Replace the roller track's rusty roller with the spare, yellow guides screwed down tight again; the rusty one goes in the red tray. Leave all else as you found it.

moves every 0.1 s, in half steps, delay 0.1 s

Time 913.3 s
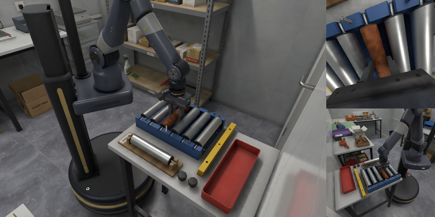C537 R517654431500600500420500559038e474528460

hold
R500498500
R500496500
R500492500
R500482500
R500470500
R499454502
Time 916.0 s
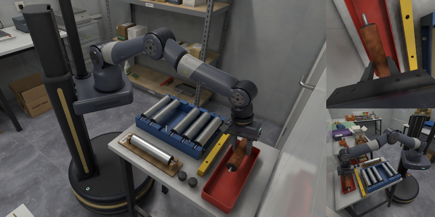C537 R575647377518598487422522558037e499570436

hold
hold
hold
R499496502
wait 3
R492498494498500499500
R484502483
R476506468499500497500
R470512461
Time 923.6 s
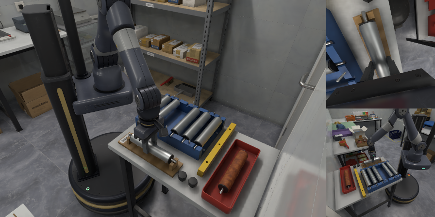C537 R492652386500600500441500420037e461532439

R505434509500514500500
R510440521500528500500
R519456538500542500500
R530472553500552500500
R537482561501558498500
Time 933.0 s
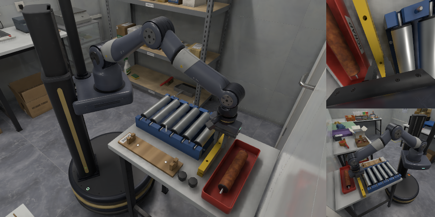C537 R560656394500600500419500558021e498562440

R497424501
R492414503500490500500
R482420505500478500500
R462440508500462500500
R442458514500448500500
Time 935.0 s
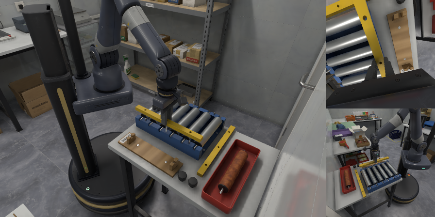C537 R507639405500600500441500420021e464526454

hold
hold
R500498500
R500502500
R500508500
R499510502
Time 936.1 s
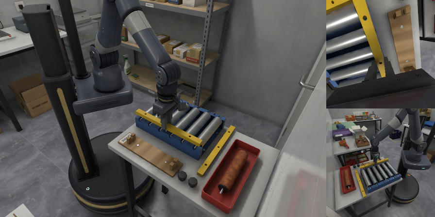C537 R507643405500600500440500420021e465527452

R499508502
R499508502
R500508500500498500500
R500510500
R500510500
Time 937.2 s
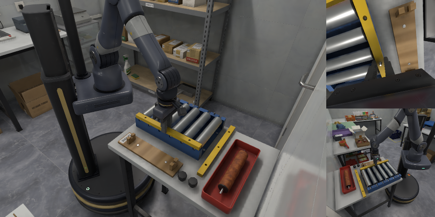C537 R507648405500600501441501419021e467529449

R500498500
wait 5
R499500502500500500512
hold
hold
hold
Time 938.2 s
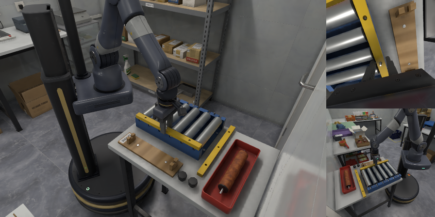C537 R507648405500600500441500419033e467529449

R500498500
R500488500
R500476500
R504458493
R509442478
R522448446
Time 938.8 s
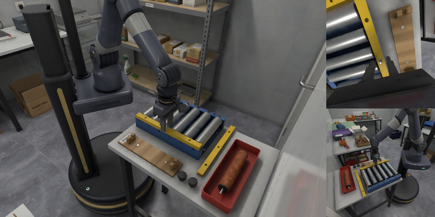C537 R508642404500600500441500419033e465527452

R535464415500500500513
R543484399
R548492390
R546504393
R546512393
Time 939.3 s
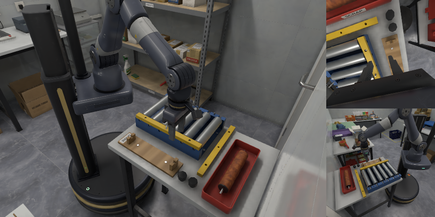C537 R518635379500600501441501419046e473540437

R544524392498502499500
R541536402
R533552425
R520560454
R511552478
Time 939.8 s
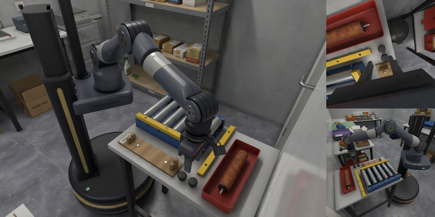C537 R529645355500600501440501420046e481567421

R504536493
R500518500
hold
hold
hold
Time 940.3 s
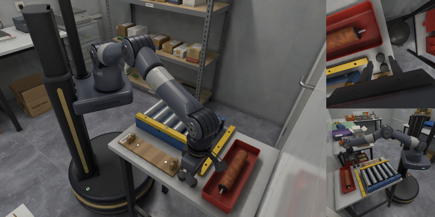C537 R530652353500600500440501420046e482570419

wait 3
R500498504
hold
R499498502
hold
hold
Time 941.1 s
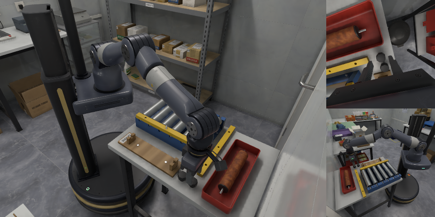C537 R530652353500600500440500420046e482570420

R499506502
R499516502
R499530502
R500542500
R500536500
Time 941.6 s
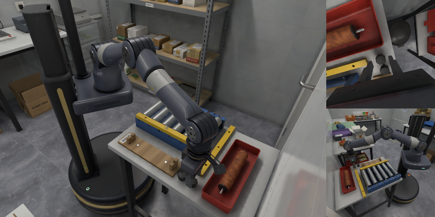C537 R530657353500600500440501420046e482571419

R499524502
R499512502
R499504502499500502460
R500498500499500502460
R499498502500500500460
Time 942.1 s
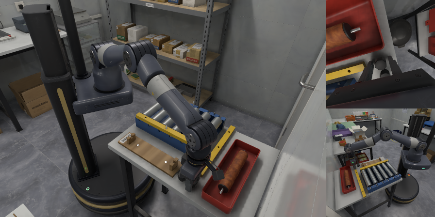C537 R530662353500600500440500420035e483575418

R499498502500500500465
hold
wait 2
R499496502
R499494502
R499484502
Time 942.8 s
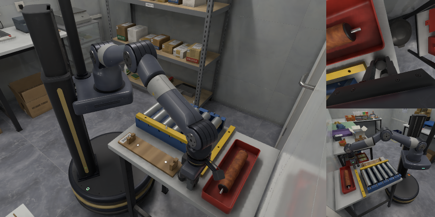C537 R530662353499600500440500420030e483575418

R499472502
R499446502
R499422502500498500500
R494408513500474500500
R487412527500444500500
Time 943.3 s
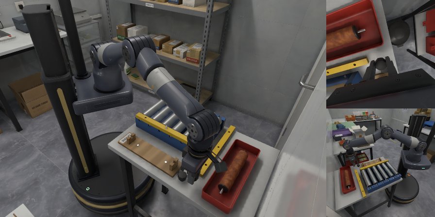C537 R530648354500600500443500418030e481566421

R481428544500422500500
R474446561500410500500
R469464572499404502500
R468474574499402502500
R470484574501402503500
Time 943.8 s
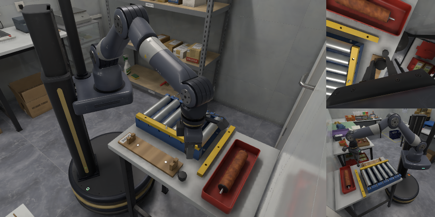C537 R523633368500600499517499402030e474544433

R469488576502402501500
R467492575500402500500
R467496577500400500500
R467502575499404502500
R467506575499402502500
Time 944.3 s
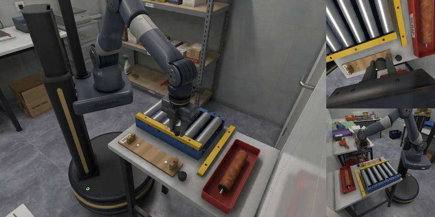C537 R515631388500600500589500454030e467530447

R470510570499402502500
R473514565501406503500
R480518550502418501500
R487520531500436500500
R492524516500460500500
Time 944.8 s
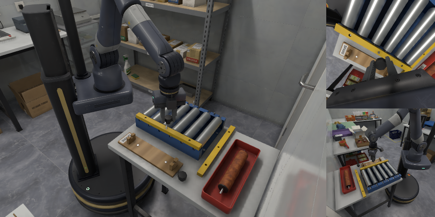C537 R508635404500600500594500534030e463525455

R496524507500484500500
R499518502
R500506500500500500500
hold
hold
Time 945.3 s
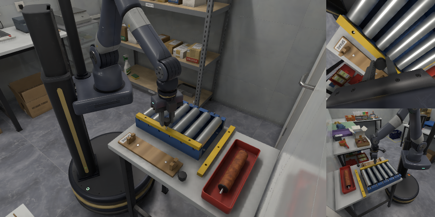C537 R507640406500600500589500545030e464526454

hold
hold
R500500500
hold
R500500500
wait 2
R500500500
R500504500
R499508502
R499510502
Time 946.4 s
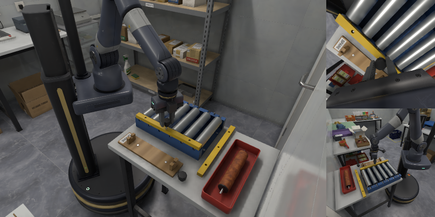C537 R507640405500600500589500545030e464526453

R499508502
R500508500
R500510500
R500510500
R500508500
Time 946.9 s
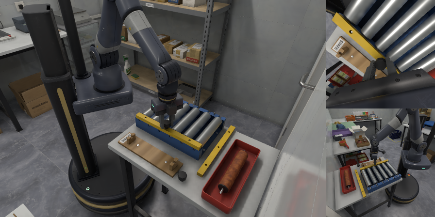C537 R507643406500600500589500545030e466527452

R500500500500500500500
hold
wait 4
R500500500498546499500
R500502500498592499500
R500502500501608498500
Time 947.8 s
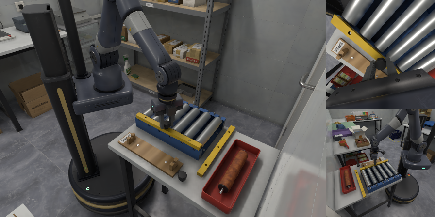C537 R507643406500600500594500533030e465527452

R500502500501608498500
R500502500501608498500
R500502500501610498500
R500502500499610497500
R500502500499610497500
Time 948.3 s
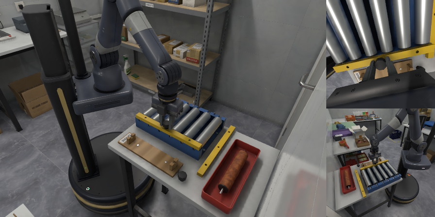C537 R507643405499600500571501430030e466527452

R500502500499610497500
R500502500499610497500
R500502500499610497500
R500502500499608497500
R500502500498610499500
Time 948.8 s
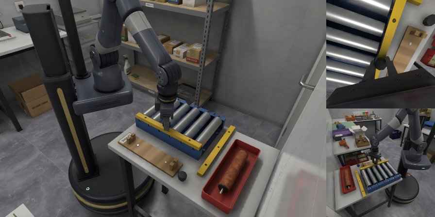C537 R507643405500600500476500403030e466527452

R500502500500610500500
R500502500501612498500
R500502500501612498500
R500502500500610500500
R500502500501612498500
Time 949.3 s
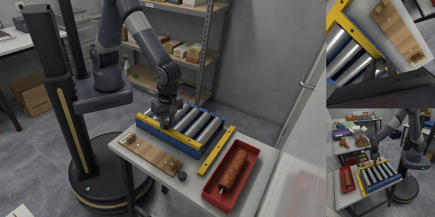C537 R507643405500600500405500470030e466527452

R500502500499610497500
R500502500499610497500
R500502500499612497500
R500502500499610497500
R500502500499610497500
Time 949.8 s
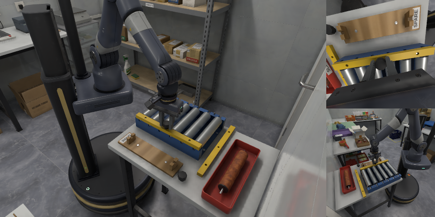C537 R507643405499600500425499566030e466527451

R500502500499610497500
R500502500499612497500
R500502500499612497500
R500502500498612499500
R500502500498604499500
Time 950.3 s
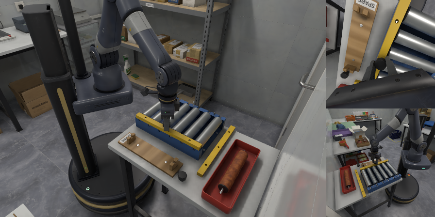C537 R507644405500600501518499598030e466527451

R500502500498564499500
R500502500498524499500
hold
hold
R500500500500500500500
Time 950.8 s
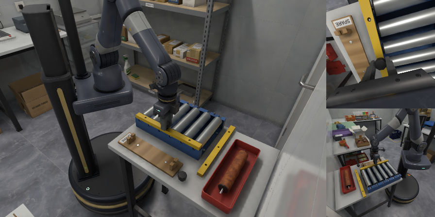C537 R507644405500600501555500584030e466527452

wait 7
R500500500500500500511
hold
hold
R499498502
hold
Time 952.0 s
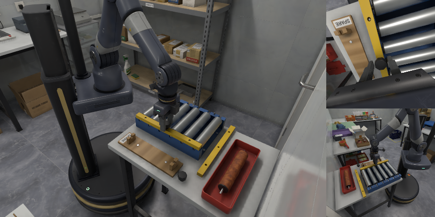C537 R507644405500600501555500584041e466527451

R499500502498470499500
R500502500498428499500
R500500500499402502500
R500500500499394502500
R499500502500392500500
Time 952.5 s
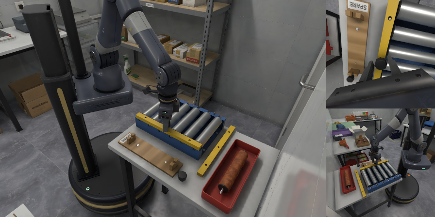C537 R507644405500600500493500600041e466527452

R499500502500394500500
R500498500499392502500
R500498500499392502500
R499500502500392500500
R499500502500394500500
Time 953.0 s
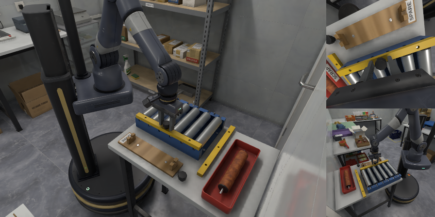C537 R507644405500600500413500549041e466527452

R499498502500392500500
R500498500499394502500
R500498500499392502500
R499500502500394500500
R499500502500392500500
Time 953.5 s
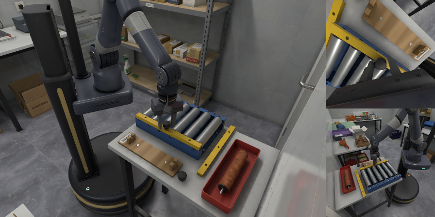C537 R507644405500600500412500453041e466527452

R500498500499392502500
R500498500499394502500
R499500502500392500500
R499500502500392500500
R500498500499392502500
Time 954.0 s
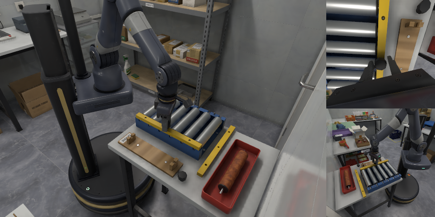C537 R507644405500600500492500400041e466527452

R500498500499392502500
R500500500500392500500
R500500500500394500500
R499498502498394499500
R499498502498420499500
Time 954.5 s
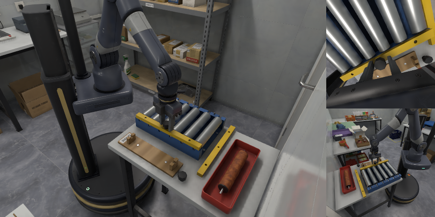C537 R507644405500600500573500432041e466527451

R499500502500464500500
R500500500
R500500500500500500460
hold
hold
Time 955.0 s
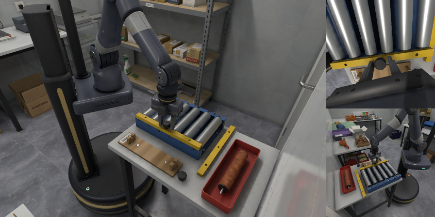C537 R507644405500600500588500453032e466527451

hold
hold
R500498500500528500500
R500498500500570500500
R502498501500598500500
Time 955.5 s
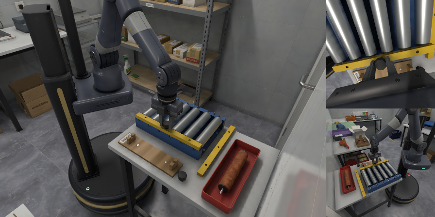C537 R507644405500600500581500441030e466527451

R502498501500608500500
R502498501501606498500
R502498501501608498500
R502498501501608498500
R502498501501606498500
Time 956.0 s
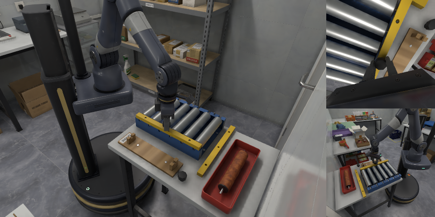C537 R507644405500600500484500401030e466527452

R502498501501606498500
R502498501501606498500
R501498498499608497500
R501498498499608497500
R501498498499606497500
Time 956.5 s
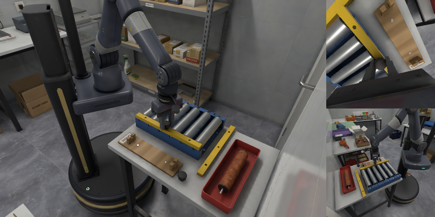C537 R507644405499600500408499460030e466527452

R501498498499606497500
R501498498499606497500
R501498498499608497500
R501498498499606497500
R501498498499606497500
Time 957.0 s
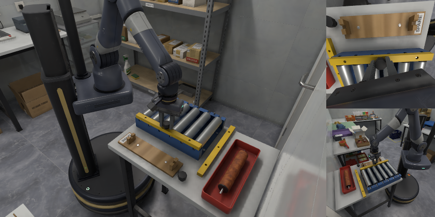C537 R507644405499600501416499555030e466528451

R500498500497608496500
R500498500497608496500
R500498500497606496500
R500498500497608496500
R500498500496608498500
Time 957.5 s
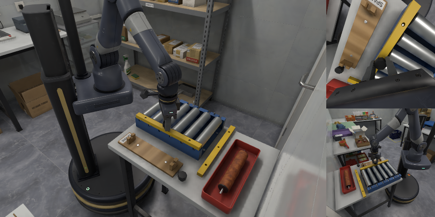C537 R507644405500600501502499600030e466527451

R500498500498606499500
R500498500498578499500
R500498500497536501500
R500498500497510501500
hold
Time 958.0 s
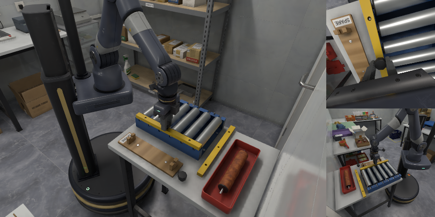C537 R507644405500600501554499584030e466527451

R500498500497500501511
hold
hold
hold
hold
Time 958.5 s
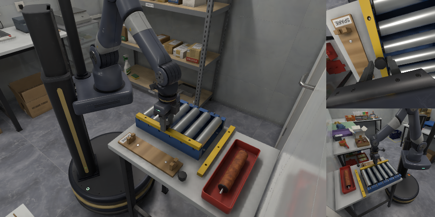C537 R507644405500600500555500584041e466527452

R499500502500472500500
R499500502500428500500
R499500502500402500500
R499498502499394502500
R498498499499392502500
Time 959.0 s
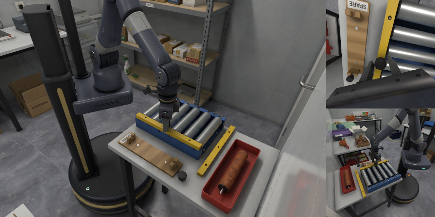C537 R507644405500600500504500600041e466527452

R500500500499392502500
R499500502500394500500
R499500502500394500500
R500498500499392502500
R500500500499392502500
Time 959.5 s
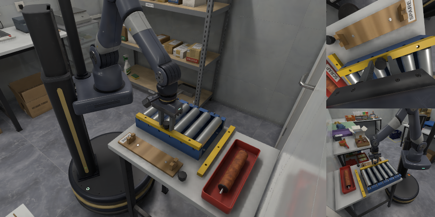C537 R507644405500600500418500558041e466527452

R499500502500392500500
R499500502500392500500
R500498500499394502500
R500498500499392502500
R499498502499394502500
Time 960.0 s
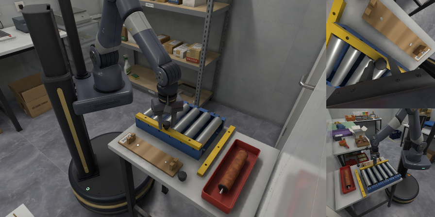C537 R507644405500600500412500453041e466527452

R499500502500392500500
R500500500500390500500
R500500500499394502500
R499498502499394502500
R499498502499392502500
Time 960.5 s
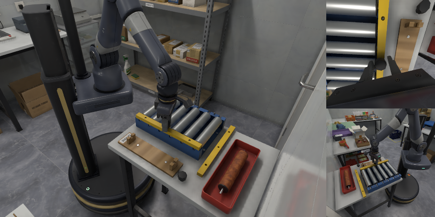C537 R507644405500600500492500400041e466527451

R500498500500392500500
R500500500500392500500
R499500502500392500500
R499500502499392502500
R500498500497422501500
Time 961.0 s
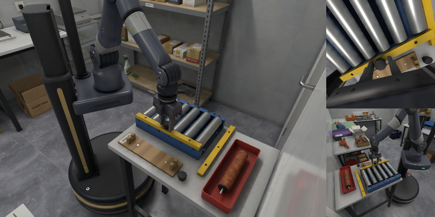C537 R507644405500600500573500432041e466527451

R500498500498464499500
hold
R499500502500500500460
hold
hold
